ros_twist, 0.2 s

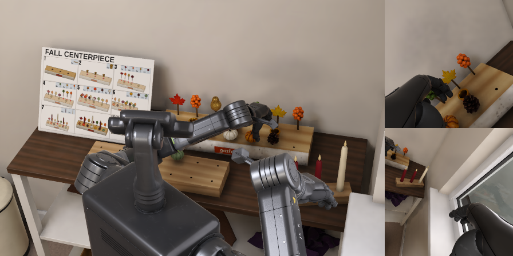R 188 -264 459, 0 0 -100, 100 0 0, 96, tips 15 -12 123, 21 106 124, 4 106 125, -13 107 122, -28 104 102. L 646 235 128, 23 8 -97, -92 -31 -24, 57, tips 15 -11 124, 24 -82 125, 7 -83 125, -10 -40 66, -21 -40 59. Base. Camera -560 -802 1446, 51 58 -63, 72 -69 -6

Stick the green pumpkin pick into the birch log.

right_twist: {linear: {x: -0.003, y: 0.005, z: 0.001}, angular: {x: 0.00, y: 0.00, z: 0.00}}
right_gripper: {position: 0.096}
right_thumb: {thumb_x: 0.000, thumb_y: 0.000, thumb_z: 0.000}
right_index: {index_x: 0.000, index_y: 0.000, index_z: 0.000}
right_middle: {middle_x: 0.000, middle_y: 0.000, middle_z: 0.000}
right_ring: {ring_x: 0.000, ring_y: 0.000, ring_z: 0.000}
right_little: {little_x: 0.000, little_y: 0.000, little_z: 0.000}
left_twist: {linear: {x: -0.191, y: 0.144, z: 0.004}, angular: {x: 0.00, y: 0.00, z: 0.00}}
left_gripper: {position: 0.057}
left_thumb: {thumb_x: 0.000, thumb_y: 0.000, thumb_z: 0.000}
left_index: {index_x: 0.000, index_y: 0.000, index_z: 0.000}
left_middle: {middle_x: 0.000, middle_y: 0.000, middle_z: 0.000}
left_ring: {ring_x: 0.000, ring_y: 0.000, ring_z: 0.000}
left_little: {little_x: 0.000, little_y: 0.000, little_z: 0.000}
cmd_vel: {linear: {x: 0.000, y: 0.000}, angular: {z: 0.00}}
